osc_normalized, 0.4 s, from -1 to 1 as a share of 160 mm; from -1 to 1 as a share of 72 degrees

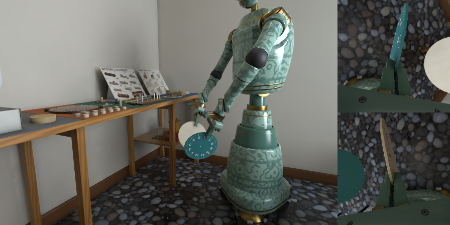R 387 -112 650, 34 34 -88, -1 -93 -36, 3. L 388 168 646, 33 -32 -89, 0 -94 34, 3. Base. Camera 735 1308 983, -11 -98 -17, -99 11 -2

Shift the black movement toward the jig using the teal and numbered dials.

[-0.008, -0.004, -0.086, 0.000, 0.000, 0.000, 1.00, -0.005, 0.000, -0.091, 0.000, 0.000, 0.000, 1.00, 0.000, 0.000, 0.000]
